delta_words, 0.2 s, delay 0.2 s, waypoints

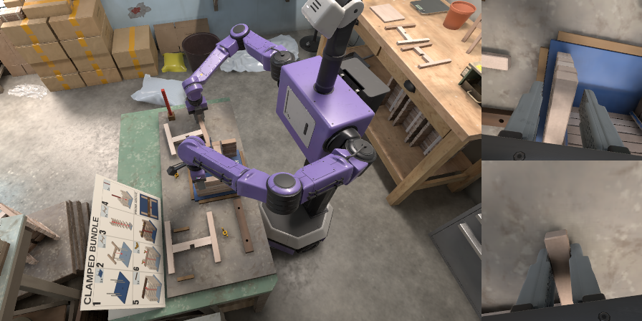R -227 998 923, 1 100 0, 94 -1 34, 22. L -173 908 515, 0 100 0, -20 0 98, 43. Base. Camera 1042, -2 83 56, 100 2 0

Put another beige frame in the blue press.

R up 25 tipaway 0 close 21 L right 0 ccw 1 B500500500
